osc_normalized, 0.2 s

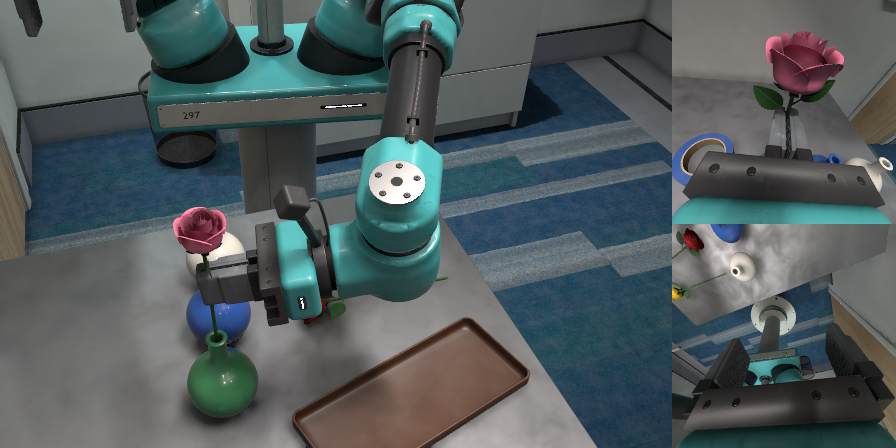R 543 -230 355, 0 0 -100, 0 -100 0, 94. L 813 -103 191, 0 -99 -12, -100 0 -1, 3. Camera 1333 -50 700, -76 10 -65, 13 99 1

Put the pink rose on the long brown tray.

[0.000, 0.000, 0.000, 0.000, 0.000, 0.000, -1.00, 0.012, 0.004, 0.212, -0.017, 0.026, 0.001, 1.00]
